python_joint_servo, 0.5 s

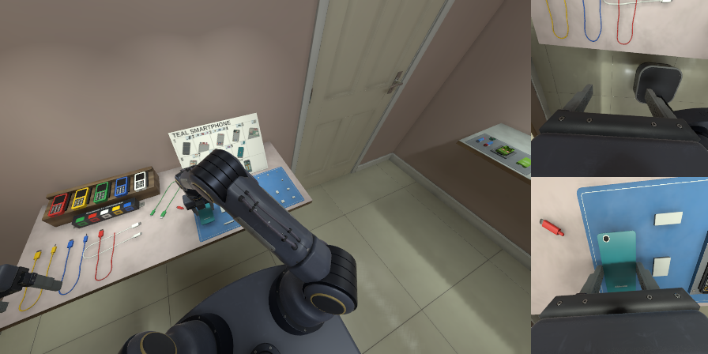R joints -42 71 -26 72 10 50 23, 519 59 29, 0 0 -100, 1 -100 0, 59. L joints 34 4 -3 102 -18 64 -30, 323 470 225, 0 0 -100, 0 -100 0, 96. Torso joints 528. Base. Head -24 50. Camera 43 -29 736, 59 -26 -76, -40 -92 0
right.servo_j([-0.732, 1.240, -0.458, 1.259, 0.177, 0.868, 0.393])
right.gripper.move(0.059)
left.servo_j([0.586, 0.070, -0.047, 1.772, -0.312, 1.109, -0.516])
left.gripper.move(0.096)
torso.move(0.528)
base.move(0.000, 0.000, 0.000)
head.move(-0.415, 0.870)

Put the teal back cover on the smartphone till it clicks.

right.servo_j([-0.606, 1.067, -0.506, 1.464, 0.156, 0.789, 0.191])
right.gripper.move(0.050)
